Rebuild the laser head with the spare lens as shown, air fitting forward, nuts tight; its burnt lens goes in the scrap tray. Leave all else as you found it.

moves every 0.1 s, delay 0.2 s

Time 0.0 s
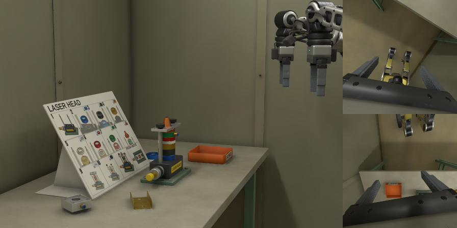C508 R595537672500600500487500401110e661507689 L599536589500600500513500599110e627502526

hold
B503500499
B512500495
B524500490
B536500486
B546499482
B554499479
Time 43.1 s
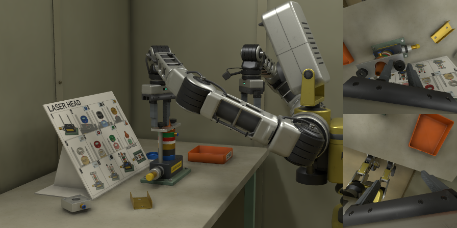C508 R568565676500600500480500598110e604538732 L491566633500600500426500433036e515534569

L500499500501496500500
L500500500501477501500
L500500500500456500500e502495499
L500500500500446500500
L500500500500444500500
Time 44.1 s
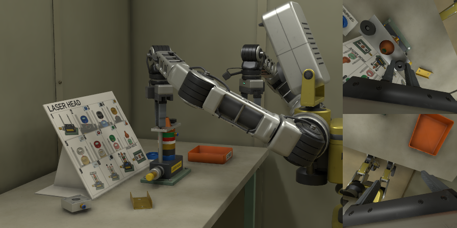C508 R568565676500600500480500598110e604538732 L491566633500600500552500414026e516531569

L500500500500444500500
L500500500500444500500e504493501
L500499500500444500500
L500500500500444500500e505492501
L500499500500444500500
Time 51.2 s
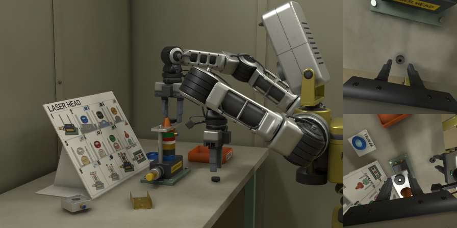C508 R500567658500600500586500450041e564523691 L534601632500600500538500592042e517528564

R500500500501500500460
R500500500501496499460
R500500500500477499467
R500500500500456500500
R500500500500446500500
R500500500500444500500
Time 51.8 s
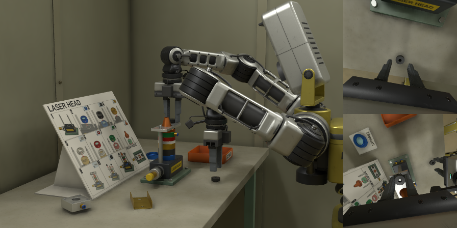C508 R500566659500600501593500462026e563524691 L534600632500600500538500592042e517528564

R500500500500444500500
R500500500500445500500
R500500500500445500500
R500500500500444499500
R500500500500444499500
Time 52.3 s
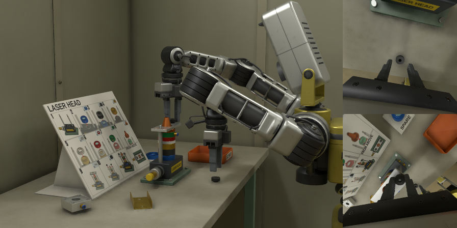C508 R500566659499600501580500560026e561528693 L534600632501600499538500592042e517528564

R500500500500444500500
R500499500500444500500
R500499500500444500500
R500499500500444500500
R500499500499445500500e499502501
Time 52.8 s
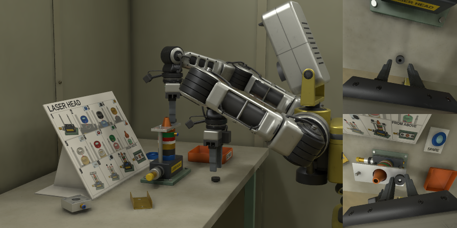C508 R500566658500600500489500599026e559532694 L534600632501600499538500592042e517528564

R500499500499445500500e502496500
R500499500500444500500
R500499500500444500500
R500499500500444500500e501499499
R500499500500444500500e503495499
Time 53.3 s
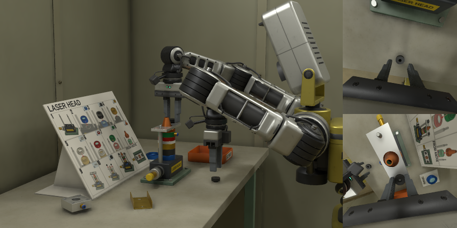C508 R500566658500600500405500531026e559533694 L534600632501600499538500592042e517528564

R500499500500444500500
R500499500500444500500
R500499500500444500500e501498499
R500499500500444500500
R500499500500445500500
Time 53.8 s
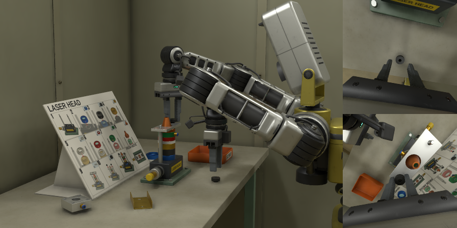C508 R500566658500600500425500434026e559533694 L534600632501600499538500592042e517528564

R500499500500445500500
R500499500500448500500
R500499500500467500500
R500499500500488500500
hold
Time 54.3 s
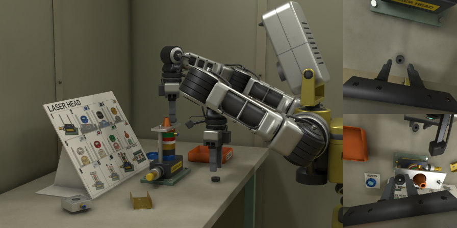C508 R500566659500600500507500400026e558535694 L534600632501600499538500592042e517528564

hold
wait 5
R500499500500500500511
hold
hold
hold
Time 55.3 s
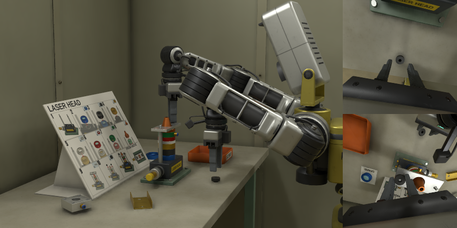C508 R500566659500600501517500401037e558535694 L534600632501600499538500592042e517528564

R500500500499512500500e502495500
R500500500500534500500
R500500500500550500500e506487498
R500500499500555500500
R500499500500556500500
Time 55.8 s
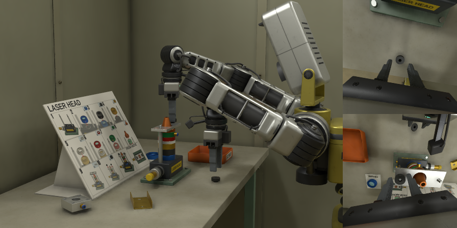C508 R500566658500600500484500401037e559533694 L534600632500600499538500592042e517528564

R500500500500556500500
R500500500500556500500e504492498
R500500500500556500500
R500500500500556500500
R500500500500556500500
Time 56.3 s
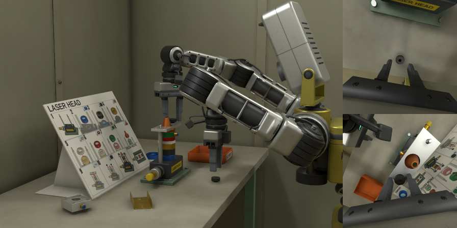C508 R500566658500600500407500464037e561528693 L534600632501600499538500592042e517528564

R500500500500555500500e505491497
R500500500500555500500
R500500500500556500500
R500500500500556500500
R500500500500556500500
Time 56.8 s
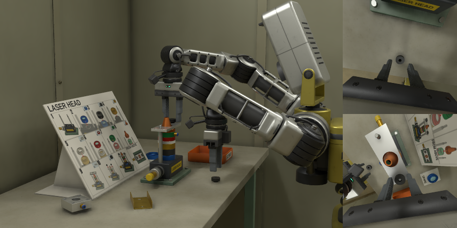C508 R500566658500600500422500562037e563524691 L534600632500600499538500592042e517528564

R500500500500556500500e505490494
R500500500500555500500
R500499500500555500500
R500500500500556500500
R500500500501556500500
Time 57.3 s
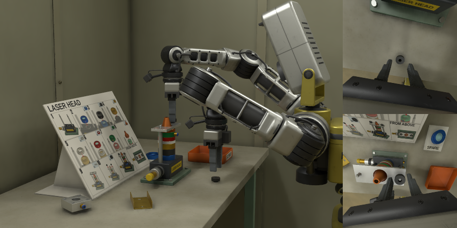C508 R500566658500600500524500597037e565519688 L534600632501600499538500592042e517528564

R500500500501556500500
R500499500500556500500
R500500501500555500500
R500500500500555500500
R500500500500556500500e500499498
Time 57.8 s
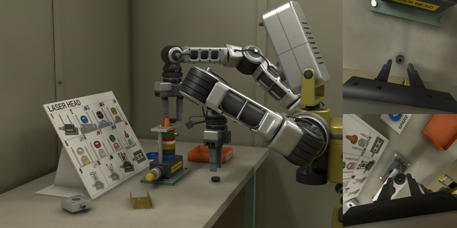C508 R500566659500600501596500528037e567515684 L534600632501600499538500592042e517528564

R500500500500556500500
R500500501500543500500
R500499500500521500500
hold
hold
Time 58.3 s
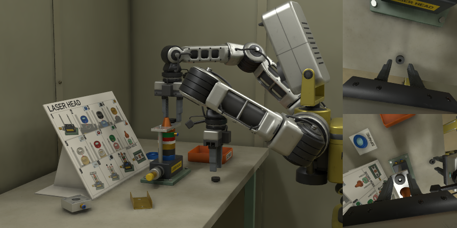C508 R500566659500600500587500451037e568514683 L534600632501600499538500592042e517528564

hold
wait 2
R500501500
hold
R500501500
hold
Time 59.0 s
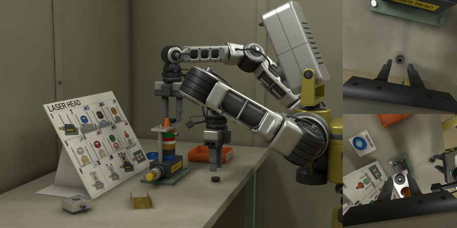C508 R500566658500600500586500450037e568514682 L534600632500600499538500592042e517528564

hold
R500500500500500500463
R500500500500496500500
R500500500500477500500
R500500500500457500500
R500500500500447500500
R500500500500444500500
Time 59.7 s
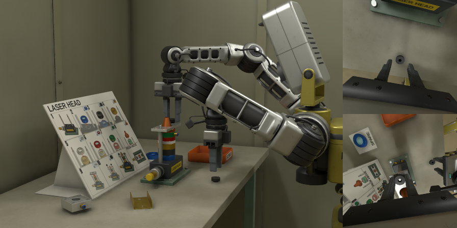C508 R500566658500600500593500462026e568515683 L534600632500600499538500592042e517528564

R500500500500444500500
R500500500499444500500
R500500500499444500500
R500500500500444500500
R500500500500445500500
